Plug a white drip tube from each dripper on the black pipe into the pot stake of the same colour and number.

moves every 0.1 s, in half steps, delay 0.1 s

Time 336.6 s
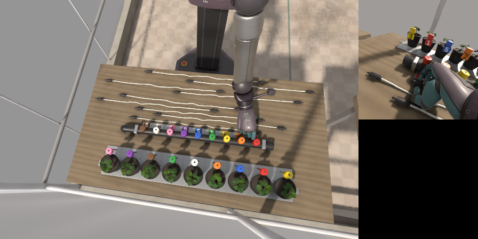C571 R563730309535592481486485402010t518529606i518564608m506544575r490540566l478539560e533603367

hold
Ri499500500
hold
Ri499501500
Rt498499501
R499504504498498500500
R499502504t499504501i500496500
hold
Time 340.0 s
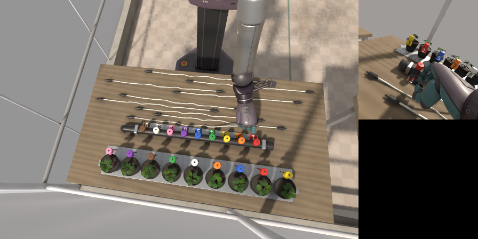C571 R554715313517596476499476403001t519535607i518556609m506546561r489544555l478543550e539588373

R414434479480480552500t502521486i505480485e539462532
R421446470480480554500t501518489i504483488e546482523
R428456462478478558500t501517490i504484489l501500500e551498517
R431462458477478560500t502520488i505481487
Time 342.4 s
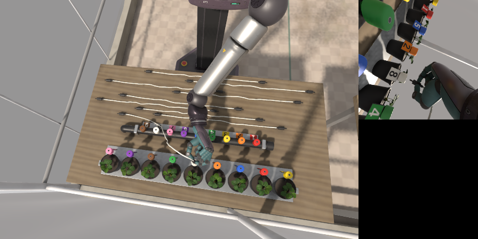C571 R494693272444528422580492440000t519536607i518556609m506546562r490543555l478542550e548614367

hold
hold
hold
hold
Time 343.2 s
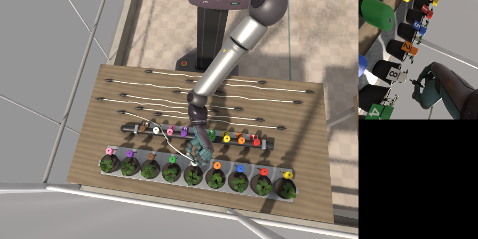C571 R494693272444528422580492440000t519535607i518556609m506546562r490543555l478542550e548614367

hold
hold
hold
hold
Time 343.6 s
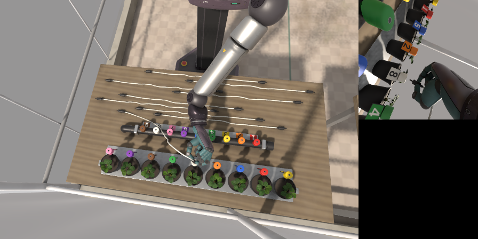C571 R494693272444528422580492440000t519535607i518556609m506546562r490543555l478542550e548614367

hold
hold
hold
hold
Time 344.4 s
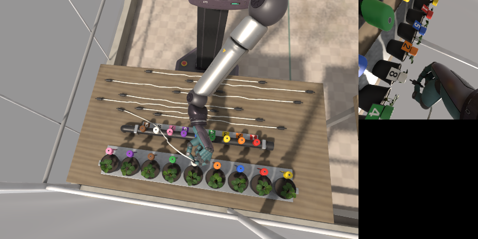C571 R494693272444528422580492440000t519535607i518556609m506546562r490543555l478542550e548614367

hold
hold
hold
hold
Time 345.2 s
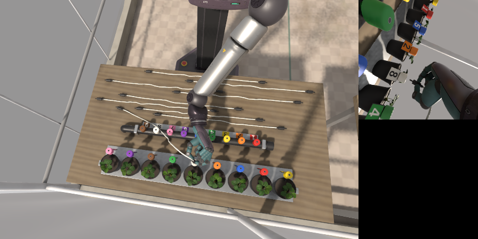C571 R494693272444528422580492440000t519535607i518556609m506546562r490543555l478542550e548614367

hold
R500500502501500504500
R501502504501500508500
R503504504502500512500
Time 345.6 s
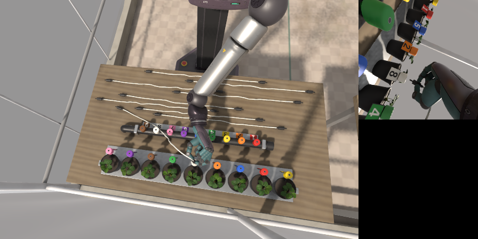C571 R495693272444527422580493440000t519535607i518556609m506546562r490543555l478542550e548615367

R501506504502500514500
R500506502502500512500
R500506502502500510500
R500508502
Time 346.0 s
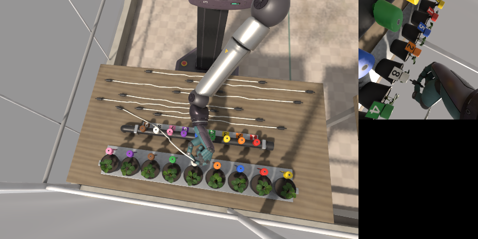C571 R495694272442524422580500440000t519535607i518556609m506546562r490543555l478542550e550616368

R499508504
R498510502
R498508502
R498510502
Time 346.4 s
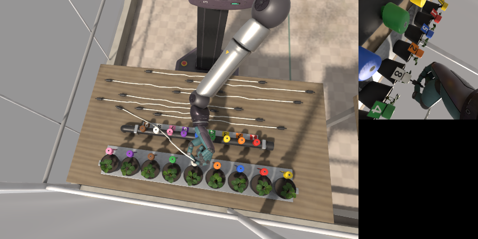C571 R495696272441523422580501440001t519535607i518556609m506546562r490543555l478542550e550618368

R498512502t502518489i504482488m500499501r500500501
Rt503521486i505479485
Rt503524483i505477482
Rt504526481i506475480
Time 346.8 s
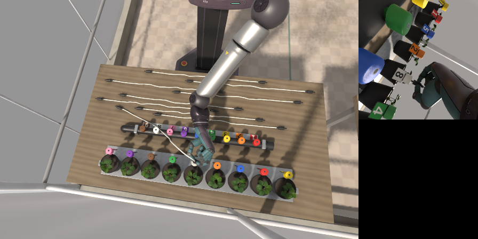C571 R495697272441523422580501440000t518536607i518556609m506545563r490543556l478542550e550619367

Rt504529478i507473477
Rt505531475i508471473
hold
R499506504
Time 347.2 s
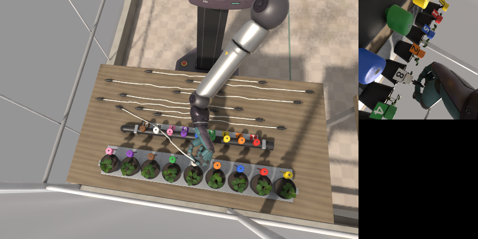C571 R495697272441523422580501440000t518537607i518557609m506545563r490543556l478542551e550619367

R499508504498500500500
R499514504495500497500
R497522505495498493500
R495526505495488491500
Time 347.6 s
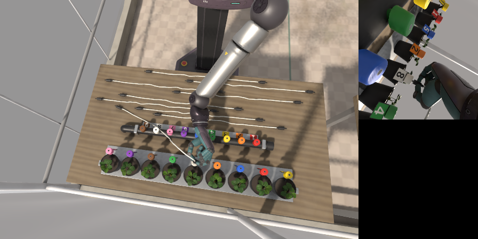C571 R495697272443522421580498441000t517537606i518558609m506545563r490543556l478542551e549620367

R495530507495474491500e464542487
R493530507497462492500
R493526505497456494500
R493524505499454496500
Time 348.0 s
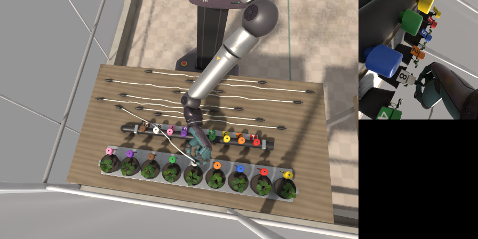C571 R495699272461522410591492459000t515539605i518559610m506545563r490543556l478542551e542625365

R495524505502454500500t507527477i508468472
R497522505502468500500
R497522505502482502500
hold
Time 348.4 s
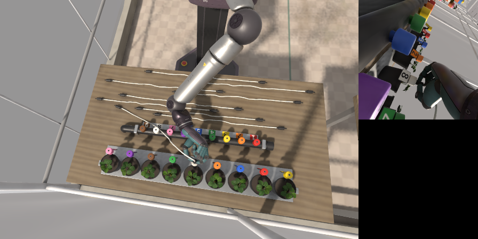C571 R495700272477522405596492475000t513539605i518559609m506545563r490543556l478542551e534630363

hold
hold
R499510506
R499504504
R499498504
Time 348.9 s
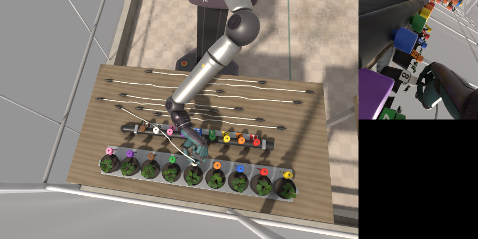C571 R495700272478522405597492476000t513539605i518559609m506545563r490543556l478542551e534630363

R498492502
hold
hold
Rt507524482i507470478m500501499r500501499
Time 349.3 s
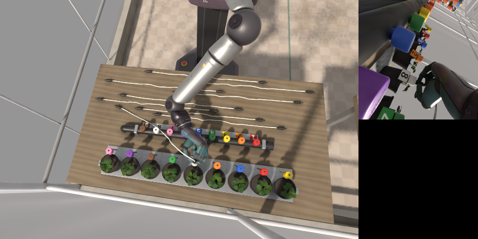C571 R495699272478523405597493476000t515539605i518559608m506545563r490543556l478542551e535629363

Rt506520485i506473482m500501498r500501498l500501499
Rt505517489i505476486
Rt503513492i503482490r500500499
Rt501506497i501494497m500500501r500500501l500499501
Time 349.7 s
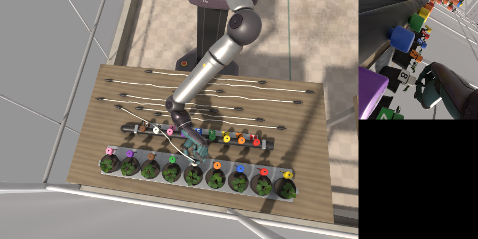C571 R495699272478522405597493476000t515537606i519558609m506546561r490544555l478543550e535629363

R496500501t500500499i500502499
Rt500498499i499504499
R498500500t500496500i499505499
Rt501491502i499506499m500499505r500499502l500500503
Rt501493501m500498507r500497504l501499504
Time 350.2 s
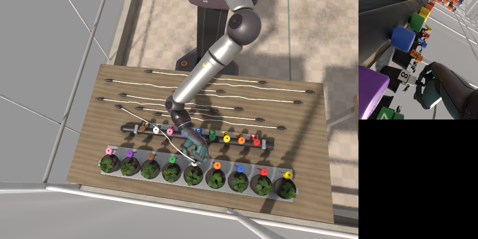C571 R495699272478522405597493476005t515534605i518563608m506546562r490544556l477542551e535629363

Rt502496501i500501500m500499506r500497507l501498506
Rm500500506r500499504l501499503
Ri500498500m500500505r500500502l500500502
Rm500499504r500500502l500500502
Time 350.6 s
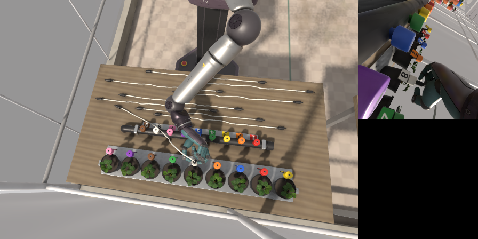C571 R495699272478523405597493476011t517529607i518565608m506544571r490541562l478540556e535629363

hold
Rm500500501r500500502
Rr500500502l501500501
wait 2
R503494522r500500501l500499501
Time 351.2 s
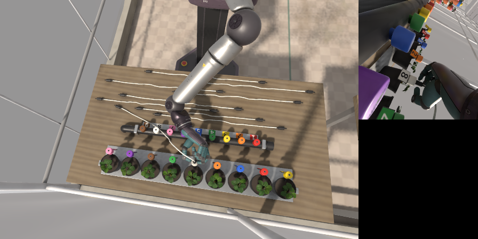C571 R495699272478523405597493476010t517529607i517565608m506543574r490541565l479540559e535629363

R508484541500502498500
R512468563505514491500
R505454574509528482500
R480462580514542474500
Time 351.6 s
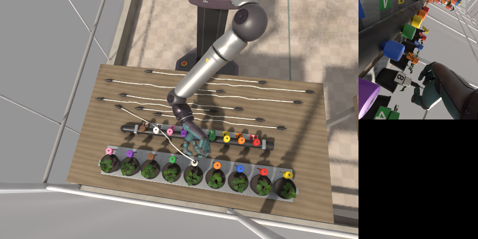C571 R496695280472526407594489469010t517529607i517565608m506543574r490541566l478539560e541621365

R448480581516548471500e516432512
R416504575516552469500e493454505
R400516572516550469500e474468500
R393520569516550469500
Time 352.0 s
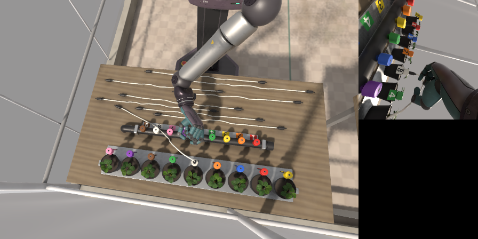C571 R484695294453541422578478442010t517529607i517565608m506543574r490541566l478539560e541611366

R393524567516550471500
R393522567516550471500
R393524567518550471500
R391522567516550471500
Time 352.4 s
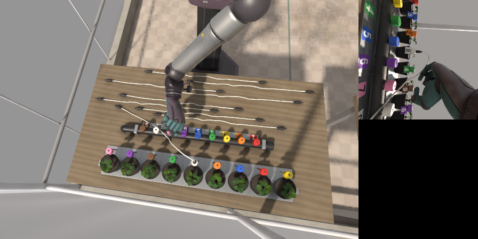C571 R465700306441557442553473420010t517529607i517565608m506543574r490541566l478539560e533607365

R391522567516550471500
R391524567516550469500e440478503
R391524567516550469500
R391524567518548469500
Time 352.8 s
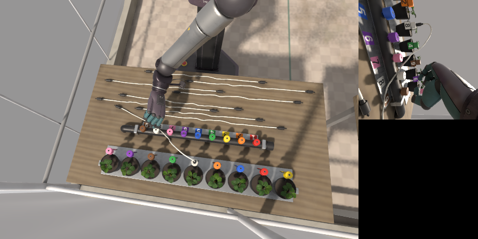C571 R446705318439572467522475406010t517529607i517565608m506543574r490541566l478539560e522603366

R391522567518550471500
R389522569518550471500
R389524569516550471500
R389524569516550469500
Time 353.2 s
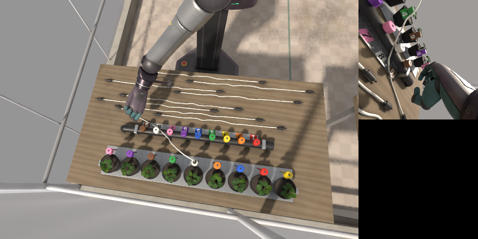C571 R425710332449586495485485402010t517529607i517565608m506543574r490541566l478539560e507598369

R393524567516550469500
R404526559514544476500
R420528549511534480500
R445532535508522487500
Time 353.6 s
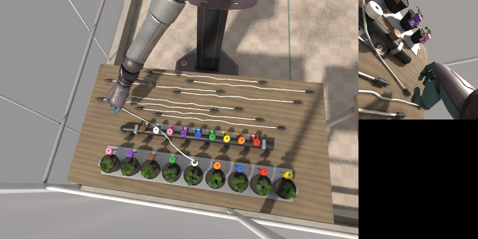C571 R410715342462592512461496408010t517529607i517565608m506543574r490541566l478539560e488596376

R463530524505514491500
R482520513
hold
R500500502500502500500
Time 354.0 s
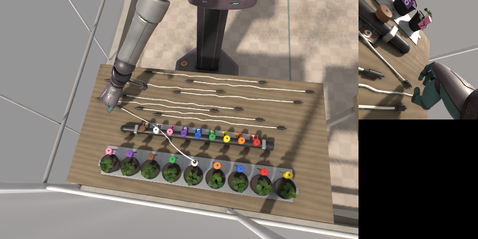C571 R405719345467593516456500410010t517529607i517565608m506543574r490541566l478539560e481598378

hold
hold
hold
hold
R502514500500498500500
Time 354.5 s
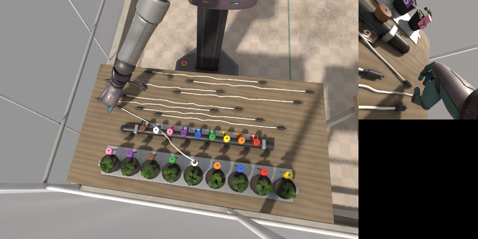C571 R406719345467593517455500411010t517529607i517565608m506543574r490541566l478539560e481598378

R506528497
R505540495500498502500
R505538495
R504534499
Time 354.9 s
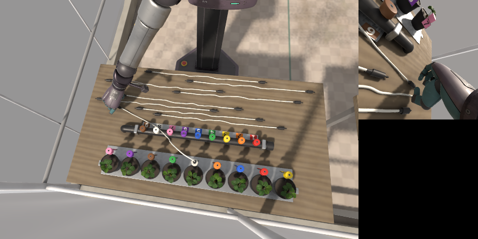C571 R406725344466593517456500410010t517529607i517565608m506543574r490541566l478539560e482604376

R504528499
R502524502
R502520502
R500512500
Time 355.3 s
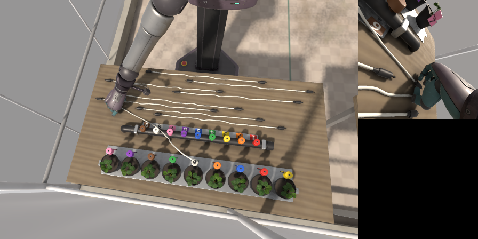C571 R407730344466593517456500410010t517529607i517565608m506543574r490541566l478539560e483608374

hold
hold
hold
Rt500505500i500496501
hold
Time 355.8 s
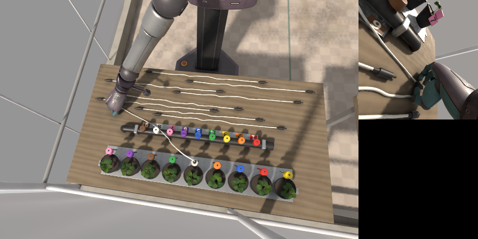C571 R406730343466593516456500410008t517530606i518563607m506543574r490541566l478539560e482609374

Ri500495500
Rt500503500i500495500
Ri500495500
R503504506t501502498i501496498
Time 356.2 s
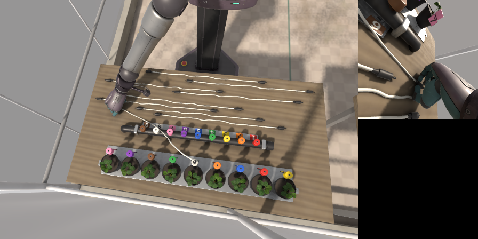C571 R406730343466593516456499410002t517534607i518559608m506543574r490541566l478539560e482609374

Rt502515490i503485490m500500498r500500498l501500498
Rt504525482i506477482m500500497r500500497
Rt504527480i506475479m500500497l501501497
Rt504527481i506473479m500500497r500500497
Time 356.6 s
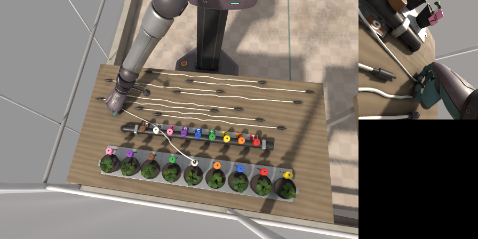C571 R406730343466593516456499410000t518537604i519557606m507544571r490541563l479539557e482609374

Rt504526482m500500497r500500497l501500498
Rt504526483m500500497l500500498
Rm500500497r500500497l500500498
hold
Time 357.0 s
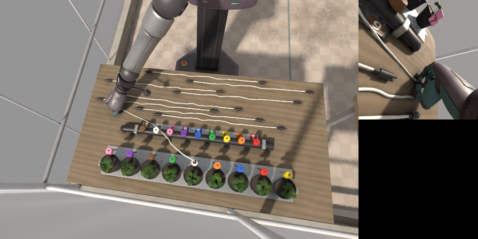C571 R407730343466593516456499410000t517538604i518558607m507544567r490540560l479540555e483609374

R501496504t505525482i507473478m500500497r500501497l500501498
R501484504
R502472502
R508464499t504522486i506475481m500501498r500501498l500501498
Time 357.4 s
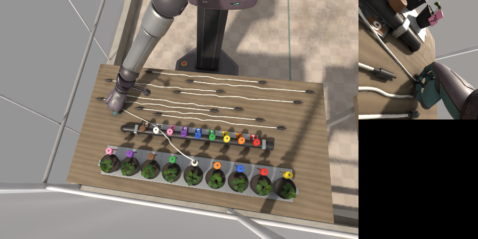C571 R407727343466593516456500410000t517538604i518558607m507544565r490541558l479541553e483607375

R513462494495502497500t503518489i505478485m500500497r500501497
R519464491487506492500t503515492i504481488m500500497l500501498
R524456486476512486500t502511495i503485491m500501498r499501498l500501498
R538446482464518477500t502510495l500501499e483440533
